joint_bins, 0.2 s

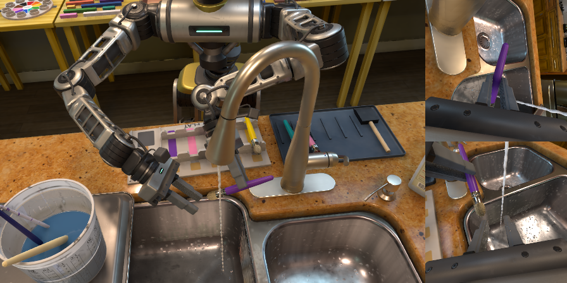R joints 76 28 -78 72 -67 49 -59, 582 -4 959, 20 78 -59, 98 -13 16, 30. L joints 107 15 -111 96 59 -93 -11, 549 106 1000, 63 42 -65, 77 -22 60, 15. Torso joints 386. Base. Camera 1045 102 1626, -70 -8 -71, -8 100 -4

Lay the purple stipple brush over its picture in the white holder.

130 126 131 120 131 134 123 71 126 132 155 126 160 116 164 0 128 128 128 128
